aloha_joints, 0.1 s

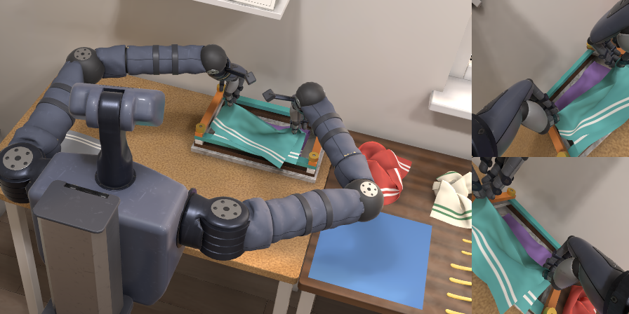R joints 82 56 -74 96 -112 66 -150, 624 -272 901, 3 0 -100, 98 20 3, 0, tips 15 30 123, 20 44 123, 3 43 123, -12 47 122, -27 49 109. L joints 100 4 -91 73 66 -71 60, 630 -92 940, 4 0 -100, -97 25 -4, 0, tips 16 -27 123, 20 -40 121, 5 -40 121, -12 -47 122, -28 -49 110. Torso joints 559. Base. Camera -839 -427 2144, 71 15 -69, 28 -96 8
[1.744, 0.078, -1.595, 1.282, 1.155, -1.238, 1.044, 0.00, 0.016, -0.027, 0.123, 0.020, -0.040, 0.121, 0.005, -0.040, 0.121, -0.012, -0.047, 0.122, -0.028, -0.049, 0.110, 1.440, 0.970, -1.286, 1.674, -1.950, 1.160, -2.622, 0.00, 0.015, 0.030, 0.123, 0.020, 0.044, 0.123, 0.003, 0.043, 0.123, -0.012, 0.047, 0.122, -0.027, 0.049, 0.109, 0.559, 0.000, 0.000, 0.000]

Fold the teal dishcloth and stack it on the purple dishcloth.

[1.728, 0.064, -1.597, 1.232, 1.150, -1.216, 1.012, 0.00, 0.018, -0.053, 0.113, 0.019, -0.030, 0.116, 0.005, -0.038, 0.120, -0.012, -0.047, 0.122, -0.028, -0.049, 0.110, 1.429, 0.948, -1.291, 1.633, -1.958, 1.140, -2.638, 0.00, 0.018, 0.058, 0.112, 0.019, 0.029, 0.115, 0.005, 0.038, 0.120, -0.012, 0.048, 0.122, -0.028, 0.049, 0.109, 0.559, 0.000, 0.000, 0.000]
